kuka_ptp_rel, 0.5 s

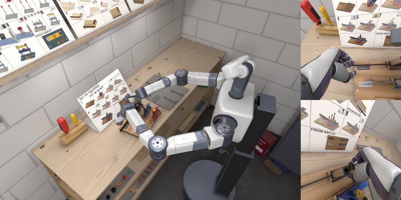R joints 80 4 -86 56 44 -94 102, 698 -60 92, 0 0 -100, 64 -77 0, 9, tips 14 29 124, 16 64 126, 7 44 68, -9 41 61, -21 40 55. L joints 86 36 -87 76 76 -62 67, 690 155 147, -13 -40 -91, -94 -25 24, 18, tips 15 -31 124, 21 -64 125, 4 -63 125, -12 -64 122, -27 -66 110. Torso joints 728. Base. Camera 172 970 1253, 26 -67 -70, -93 -36 -1

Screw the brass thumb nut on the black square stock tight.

R: PTP_REL {A1 0.28, A2 16.02, A3 -1.27, A4 14.29, A5 12.20, A6 33.88, A7 -51.54}
R: GRIP(14.3)
R: SET_thumb({thumb_x 0.8, thumb_y -1.7, thumb_z 0.1})
R: SET_index({index_x -0.3, index_y 2.6, index_z -0.4})
R: SET_middle({middle_x -0.4, middle_y -0.7, middle_z 3.5})
R: SET_ring({ring_x -0.6, ring_y -0.9, ring_z 3.5})
R: SET_little({little_x -0.5, little_y -0.6, little_z 2.6})
L: PTP_REL {A1 -0.15, A2 0.15, A3 0.04, A4 -0.15, A5 0.14, A6 0.20, A7 -0.30}
L: GRIP(18.3)
